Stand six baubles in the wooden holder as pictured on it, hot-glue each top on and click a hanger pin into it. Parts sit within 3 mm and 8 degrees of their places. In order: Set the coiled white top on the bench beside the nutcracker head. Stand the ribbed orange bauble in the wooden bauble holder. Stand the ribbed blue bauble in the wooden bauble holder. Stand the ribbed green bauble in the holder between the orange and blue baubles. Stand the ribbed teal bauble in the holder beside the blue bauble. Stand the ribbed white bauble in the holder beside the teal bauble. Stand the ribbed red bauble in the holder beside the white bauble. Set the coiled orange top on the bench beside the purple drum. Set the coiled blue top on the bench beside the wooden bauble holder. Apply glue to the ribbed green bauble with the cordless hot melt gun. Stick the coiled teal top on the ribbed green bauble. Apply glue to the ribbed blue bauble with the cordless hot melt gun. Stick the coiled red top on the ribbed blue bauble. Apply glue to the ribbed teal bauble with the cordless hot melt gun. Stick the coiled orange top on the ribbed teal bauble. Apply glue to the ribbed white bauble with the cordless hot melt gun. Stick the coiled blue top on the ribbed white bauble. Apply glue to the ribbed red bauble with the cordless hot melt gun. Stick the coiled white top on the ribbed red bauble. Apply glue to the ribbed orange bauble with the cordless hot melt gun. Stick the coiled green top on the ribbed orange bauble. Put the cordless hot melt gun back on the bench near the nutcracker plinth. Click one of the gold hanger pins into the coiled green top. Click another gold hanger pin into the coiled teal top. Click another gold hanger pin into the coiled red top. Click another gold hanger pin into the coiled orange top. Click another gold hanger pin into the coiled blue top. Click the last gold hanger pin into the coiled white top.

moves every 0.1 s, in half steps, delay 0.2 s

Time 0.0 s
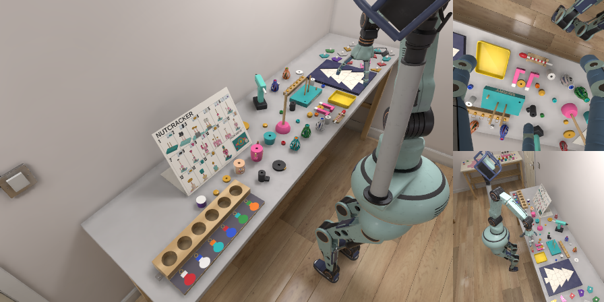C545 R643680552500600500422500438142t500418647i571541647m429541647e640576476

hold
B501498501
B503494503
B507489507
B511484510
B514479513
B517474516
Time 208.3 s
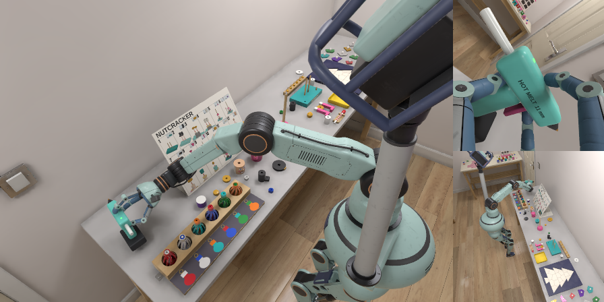C545 R401703383425514435437454563059t500462646i528516646m463519646e516641409

hold
R500506500499500498500i494498499m504495499
hold
hold
R500504500502500499500t500504499i495499499m502495499
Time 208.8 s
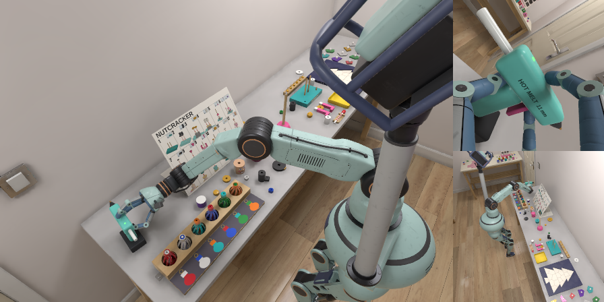C545 R401708383424514436439451562060t500462646i531515646m465522646e516645409

R500502500t500501500i498500500m501498500
Rt500499500i501500500m499501500
R501502502t500497500i503501500m498502500
Rt500495500i505502500m496502500
R501500502t500486500i516511500m487506500
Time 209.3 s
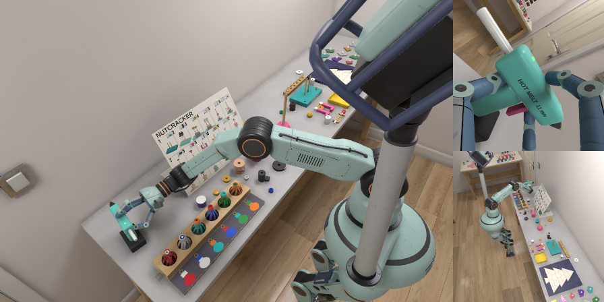C545 R401708383424514436439451562062t500461647i532516646m464523646e516645409

Rt500488500i513510500m490504500
Rt500492500i509507500m495502500
Rt500498500
hold
R504502503i500501500
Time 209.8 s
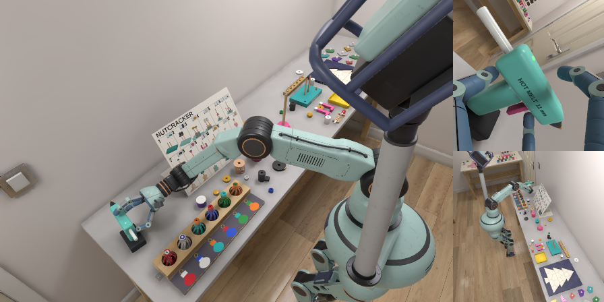C545 R402708384424515436438451562089t500447647i545525647m454527647e516644409

R522504516
R539508532
R545504540
R542502535
R526500520
hold
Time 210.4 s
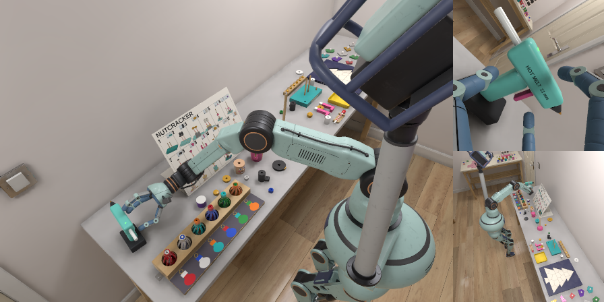C545 R409709390424515436439451562089t500447647i545526647m455527647e518640413

hold
hold
R522480509509494495500t500506500i495497500m505497500
R551464517519488493500t500512500i490494500m510494500
R584466529529482490500t500512500i490494500m510494500
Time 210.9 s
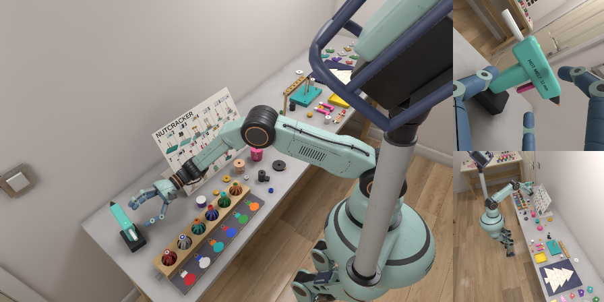C545 R412709392424515436438451562089t500447647i545526647m455527647e519639415

R606484536534478487500t500512500i490494500m510494500
R619494540537478485500t500512500i489494500m510494500
R625500542538476483500t500512500i489494500m510494500
R626500539538474483500t500512500i489494500m510494500
R626500541539474484500t500506500i495497500m509494500
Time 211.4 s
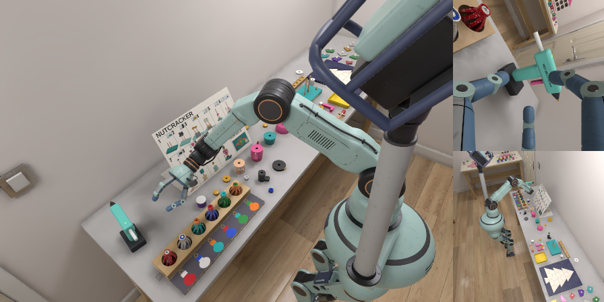C545 R431704399435535433428444541062t500462647i534520647m466520647e531617420

R624500540537476485500t500505500i495497500m504497500
R624502540538476483500t500502499i498499499
R626502539538474483500t500506498i493496498m505497498
R626502539538474483500t500501500i499499500m501500500
R623502538538476483500t500503500i496498499m505498499
